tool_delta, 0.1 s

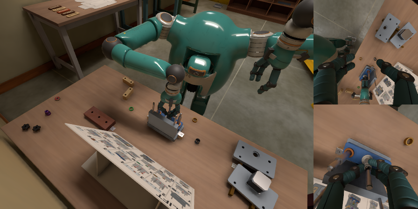R 88 585 456, 0 100 0, 99 0 -10, 5, tips 0 -9 143, 12 13 146, -12 11 145. L 390 350 423, 0 100 1, -14 1 -99, 50, tips 0 34 146, 12 -33 147, -12 -33 146. Base. Camera 682, 4 75 66, 100 -6 0

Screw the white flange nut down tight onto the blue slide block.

R500500504501501500495t500499500i500501500m500501500 L500500499500500500499t500499500i500500500m500501500 B500500500
